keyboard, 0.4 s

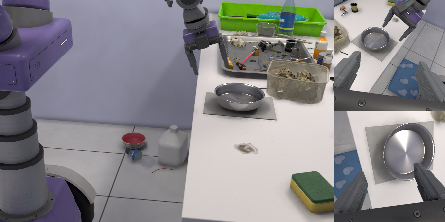R 139 423 1174, 35 93 10, 94 -34 -8, 80. L 68 286 1408, 31 52 -80, -94 5 -33, 94. Camera 551, 1 44 90, 100 -3 0

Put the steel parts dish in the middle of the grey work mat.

R> a4 r18 s1 z14
